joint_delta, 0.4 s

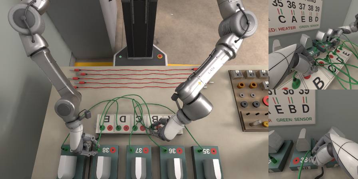R joints 63 41 -96 64 21 -15 130, 832 -187 72, 19 54 -82, 94 -34 -1, 3, tips 16 36 135, 17 62 136, 7 49 68, -11 47 60. L joints 52 34 -59 73 84 -34 21, 740 59 76, -21 -55 -81, -93 37 -1, 0, tips 17 -40 135, 18 -61 135, 7 -48 67, -11 -46 60. Torso joints 829. Base. Camera 888 8 844, -40 -4 -92, -1 100 -4

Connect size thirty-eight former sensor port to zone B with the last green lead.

R510509493518505493504507t499496499i499507498m500497506r500497507 L499496498494500501496500t504468485i505530484m500500501 B500500500
